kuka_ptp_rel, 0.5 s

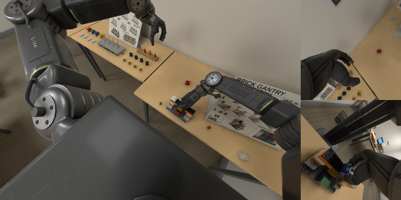R joints 79 12 -105 74 125 -71 -132, 435 44 892, 8 34 -94, -99 9 -6, 26, tips 12 19 104, 20 58 105, 5 58 105, -9 36 47, -18 35 43. L joints 118 74 -108 114 82 -64 33, 512 311 1133, 0 0 -100, -98 17 0, 44, tips 13 -11 105, 20 -67 105, 5 -68 105, -8 -33 55, -18 -33 50. Torso joints 771. Base. Camera 105 42 1423, 38 29 -88, 61 -79 0

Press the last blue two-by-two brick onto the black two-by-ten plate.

R: PTP_REL {A1 -1.24, A2 -0.40, A3 -0.03, A4 -1.41, A5 -0.58, A6 0.06, A7 -0.96}
R: GRIP(11.4)
L: PTP_REL {A1 -0.07, A2 -0.18, A3 -0.02, A4 -0.23, A5 0.05, A6 0.06, A7 -0.06}
